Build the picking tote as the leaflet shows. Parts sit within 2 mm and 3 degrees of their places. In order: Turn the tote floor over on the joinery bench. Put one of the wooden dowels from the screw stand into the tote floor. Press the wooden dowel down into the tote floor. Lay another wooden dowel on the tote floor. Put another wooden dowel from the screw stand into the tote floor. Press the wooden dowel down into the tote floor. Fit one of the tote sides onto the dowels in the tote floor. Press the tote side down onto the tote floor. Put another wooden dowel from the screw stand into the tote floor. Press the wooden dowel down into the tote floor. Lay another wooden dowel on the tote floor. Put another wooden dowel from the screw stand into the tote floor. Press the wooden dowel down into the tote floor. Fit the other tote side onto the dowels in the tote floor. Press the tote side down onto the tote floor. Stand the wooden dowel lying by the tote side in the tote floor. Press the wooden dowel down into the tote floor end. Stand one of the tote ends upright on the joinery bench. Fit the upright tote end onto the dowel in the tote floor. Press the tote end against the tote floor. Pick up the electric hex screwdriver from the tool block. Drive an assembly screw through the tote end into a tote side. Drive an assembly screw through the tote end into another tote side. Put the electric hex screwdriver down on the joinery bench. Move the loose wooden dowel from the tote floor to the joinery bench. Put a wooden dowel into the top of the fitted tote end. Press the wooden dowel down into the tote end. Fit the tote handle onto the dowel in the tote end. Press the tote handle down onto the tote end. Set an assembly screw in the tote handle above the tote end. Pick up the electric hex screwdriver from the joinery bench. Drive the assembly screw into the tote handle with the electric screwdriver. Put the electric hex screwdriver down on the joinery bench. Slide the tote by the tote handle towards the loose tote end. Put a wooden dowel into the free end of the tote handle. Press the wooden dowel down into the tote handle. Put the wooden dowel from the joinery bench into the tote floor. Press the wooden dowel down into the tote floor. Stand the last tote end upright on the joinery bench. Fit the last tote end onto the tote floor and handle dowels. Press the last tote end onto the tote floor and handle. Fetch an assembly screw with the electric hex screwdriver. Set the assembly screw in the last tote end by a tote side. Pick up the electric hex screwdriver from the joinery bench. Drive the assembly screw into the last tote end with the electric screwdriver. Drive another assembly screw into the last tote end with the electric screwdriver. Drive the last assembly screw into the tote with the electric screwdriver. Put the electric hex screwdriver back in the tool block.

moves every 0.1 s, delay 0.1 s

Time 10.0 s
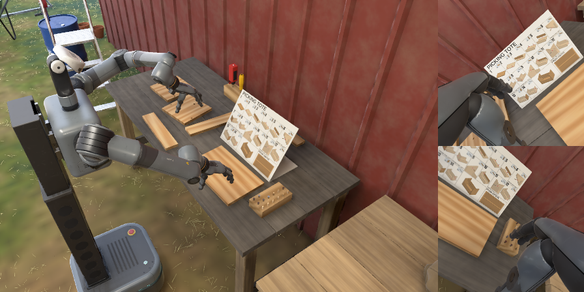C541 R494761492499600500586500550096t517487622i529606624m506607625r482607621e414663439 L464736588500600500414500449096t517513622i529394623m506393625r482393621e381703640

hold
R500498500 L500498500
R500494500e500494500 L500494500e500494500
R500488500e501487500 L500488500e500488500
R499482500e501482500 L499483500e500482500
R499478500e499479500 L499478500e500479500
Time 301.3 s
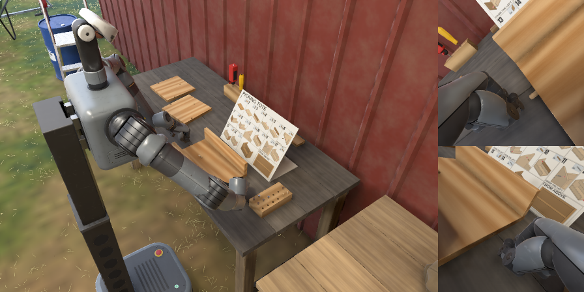C541 R516818527477597512549500587000t538563602i525545563m506540564r487537560e494714437 L449816621497600504419500442000t538437602i525458564m506460565r487463559e379696612

Rt499501500i500499500
R498501501 L501501499
R496504507 L502504496
R493507512500499500500i500499500 L503507494
R493508514 L504508494
R493506513500499500500i500499501 L505507494500499500500
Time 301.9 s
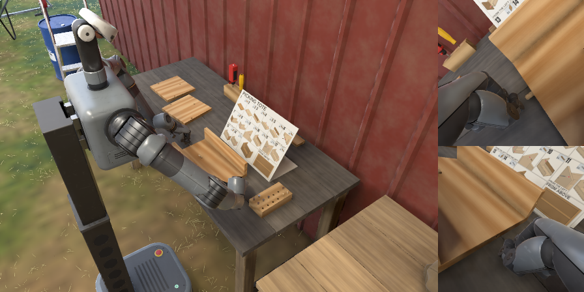C541 R514819530477597512548500588000t538563602i525544563m506540564r487537560e494716439 L449818619497600504419500442000t538437602i525458564m506460565r487463559e379698612

R495503508 L504503495
R497501505 L503501494
R497500504i500499501 L504500494t499498499e505499500
R496500505t499502499 L505500492e506499500
R495500506 L506500491
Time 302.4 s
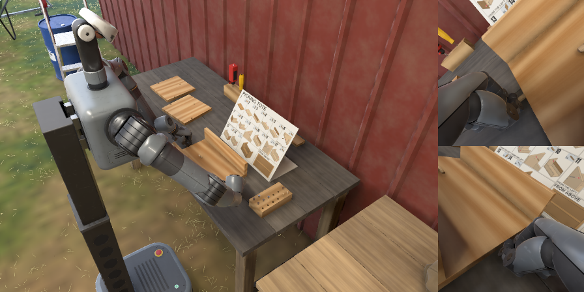C541 R512821534477597512548500588000t537563603i525543564m506540564r487537560e493717443 L451820617497600504420500440000t537437602i525458564m506460565r487463559e382700611

R494500507t500503498 L506500490t500497499
R493500508 L507500489t501497499
R491501509t502504497 L508501488t501496498
R490501510t502505497 L508501487t502496498
R489501511 L509501485
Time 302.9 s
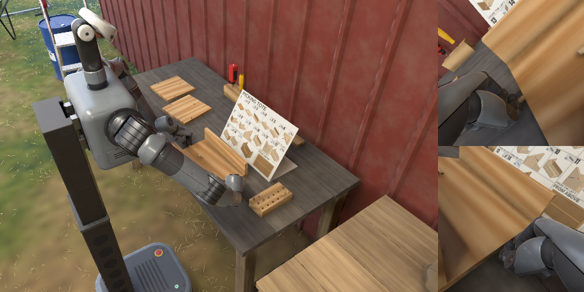C541 R512821534478597512548500588000t535562603i525542564m506540564r487537560e493717443 L452819617497600505420501440000t535437603i525457564m506460565r487463559e382700611

Rt503506496 Lt502496497
R488501512t503507496 L510501484t503496497
R487501512 L510502483t503496496i500500499
Rt503508495
R486501512t504508495 Lt504496496
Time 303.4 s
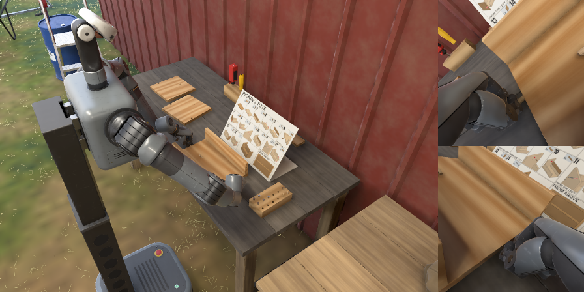C541 R513821534478597512549500587000t535562603i525543564m506540564r487537560e493717444 L452819617497600505421501439000t535437603i525457564m506460565r487463559e382700611

Rt504509495 Lt504496497i500500499
R488501512500498501500t504509494
Rt504508494 Lt503498500i500501501
hold
Rt504509493 Lt503499501
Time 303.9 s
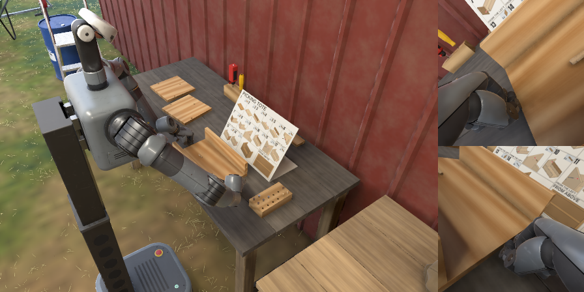C541 R512821535478597513549500587000t536563603i525543564m506540564r487537560e492718444 L454818615498600505420501439000t537434599i525455563m506460565r487463559e383700611

Rt504509493 Lt503500502i500501501
Rt504509493i500500501
Rt504509493i500500501 L505505488t503501502
R489500512t504509492i500500501 L505505487t504501503
R488500513i500499500 L506506485
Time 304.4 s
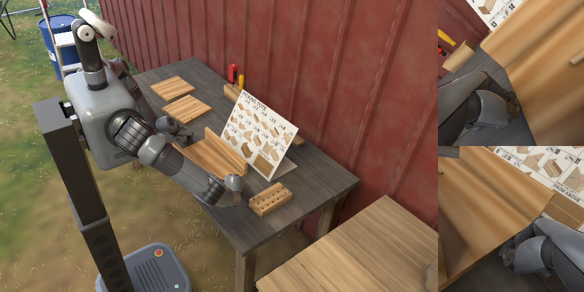C541 R512821535478597513549500587000t536564603i525543564m506540564r487537560e492718444 L453818616498600505421501439000t537434600i525455564m506460565r487463559e383700611

Ri500499500 L507506484t504502503i500500501
R487499514i500499500 L508506483t504502504
Ri500500501 L509506482
R486499515i500500501 L509506481t505503504
Rt504509492i500501500
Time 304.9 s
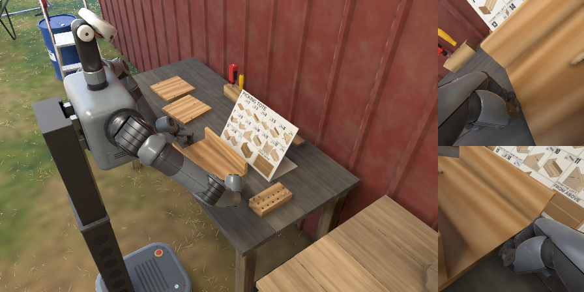C541 R512821535478597513549500587000t537564602i525543564m506540564r487537560e492718444 L454818615498600505421502439000t536434600i525454564m506460565r487463559e383700611

R501501501500500500500 L501501501500500500500t505504504
Lt506504505
R499499503t502509493
Rt500507495 L501502497
Rt500506495 Lt502502502
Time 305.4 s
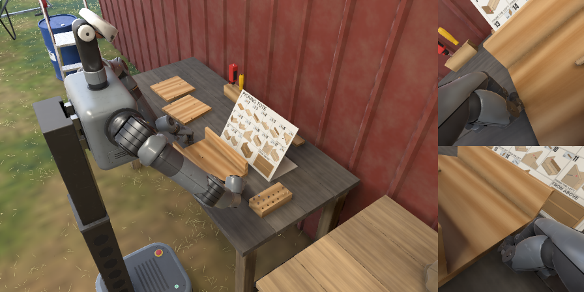C541 R513822534478597513550500587000t540567600i525545564m506540564r487537560e492718443 L454818617499600505422502438000t540436603i525455565m506460565r487463559e382700611

hold
Rt499505495 Lt501502502
Rt499505496 Lt501502501i500501500
R499495500500498501500t499504496 L497504497499503502500t500502501
R501492494500496501500 L491506499499505503500
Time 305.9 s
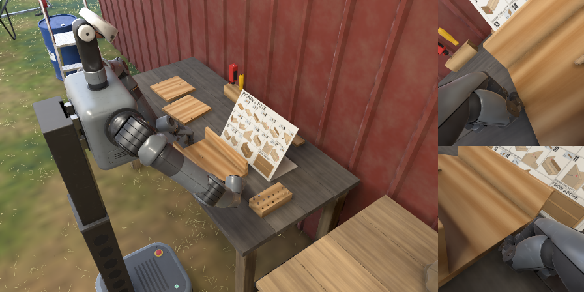C541 R513822534478597512550500587000t540568599i525545564m506540564r487537560e492718443 L454818616499600505422502438000t540435603i525455565m506460565r487463559e382700611

R505490487t500503497 L486502507500504503500t499502502
R511488483t498503497 L482495517
R508491487t497498501 L487494514
R503496495t497497502 L495496506t498500499i500501499
R501500499t499496502 L499500501
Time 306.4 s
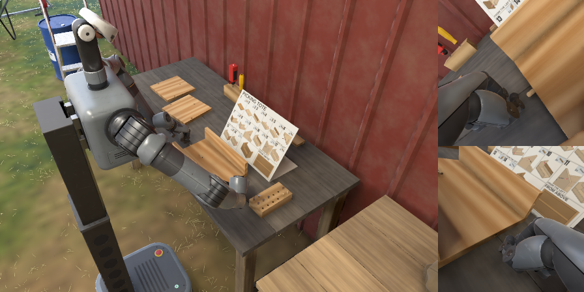C541 R516817528477597512547500588000t539567599i525545564m506540564r487537560e495713438 L448816621496600505419500442000t539437604i525456565m506460565r487463559e378697612

Rt499497501 Lt498498498i500502500
Rt499499501
R497504504 L502503498i500501500e505501500
R494508510i500499500 L505505496e507505498
R493510514t499501500 L508507495499500499500e507507497
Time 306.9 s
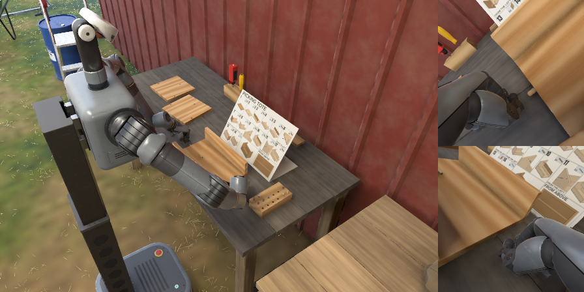C541 R516818528477597512547500588000t538563602i525544564m506540564r487537560e495714438 L448817621496600504419499442000t538437603i525457565m506460565r487463559e379697612

R494509514501501500500i500498500 L507507495
R494506510 L506505495
R496502506 L504501495
R497500504i500499500 L504500495
R496500504t500502499 L504500493500500500500
